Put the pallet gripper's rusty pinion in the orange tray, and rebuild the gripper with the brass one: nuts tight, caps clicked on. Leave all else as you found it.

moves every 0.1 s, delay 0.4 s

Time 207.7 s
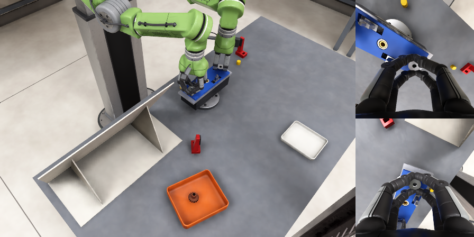C553 R515678418500600500412500548000t519495647i518505646m482506646r482495646e449629457 L543678446499600500533500594000t519501644i518495647m482497644r482504646e506627514

R499498501500554500500 L499498502500553499500
R499498501500554500500 L499498502500554500500
R499498501500554500500 L499498502500554500500i500524486m500518490
R499498501499554500500 L499498502500554500500
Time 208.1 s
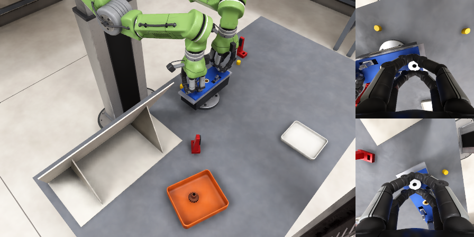C553 R515679418500600500473500596000t519495647i518505646m482506646r482495646e450632456 L543678446499600500591501542000t519501644i518494647m482497644r482504646e506625514

R499498501499553500500 L499498502500554500500
R499498501500553500500 L499498502500554500500
R499498501500554500500 L499498502500554500500
R499498501500554500500 L500498502499553500500
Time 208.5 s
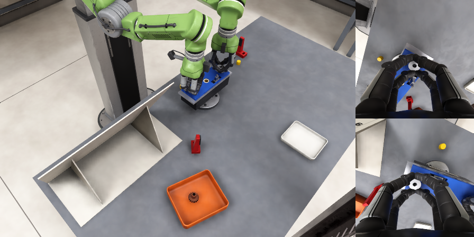C553 R515678418500600501550500587000t519495647i518506646m482506646r482496646e450633456 L543678446500600501593500464000t519501645i518494647m482498644r482504646e506621514

R499498501500554500500 L500498502499554500500e501491500
R499498501500554499500 L500498501500554500500
R499498501499554499500t499514493i500481490m500482491r500517491 L500498501500554500500
R499498501500554500500t499512494i500484492m500485493r500514493 L500498501500554500500
